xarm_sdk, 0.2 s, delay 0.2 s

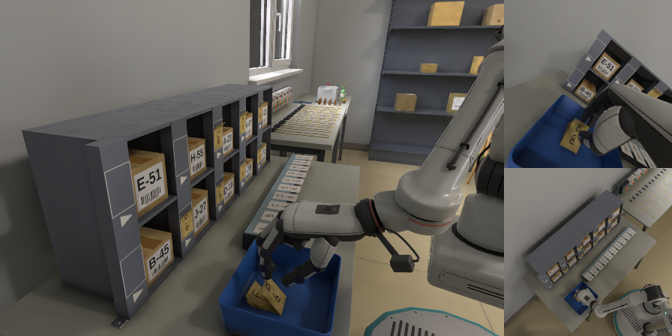R 447 483 81, 37 7 -93, 91 19 38, 18, tips 21 48 176, 33 87 178, 9 87 178, -14 57 87, -31 57 79. Base. Camera 249 925 485, 48 -80 -36, -85 -52 1
arm.set_servo_cartesian([446.9, 483.5, 81.1, 157.8, 0.1, 101.5])
arm.set_gripper_position(112)
arm.move_thumb(21.4, 47.7, 176.0)
arm.move_index(33.3, 86.8, 177.9)
arm.move_middle(9.1, 87.1, 177.9)
arm.move_ring(-14.1, 57.3, 87.1)
arm.move_little(-31.4, 57.3, 78.6)
base.move(0.0, 0.0, 0.0)

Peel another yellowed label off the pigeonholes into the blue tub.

arm.set_servo_cartesian([456.4, 484.3, 94.4, 157.8, 0.0, 101.5])
arm.set_gripper_position(120)
arm.move_thumb(21.4, 46.2, 176.3)
arm.move_index(33.3, 87.7, 177.9)
arm.move_middle(9.1, 86.2, 177.9)
arm.move_ring(-13.9, 57.1, 93.8)
arm.move_little(-29.9, 55.4, 84.6)
base.move(0.0, 0.1, 0.0)
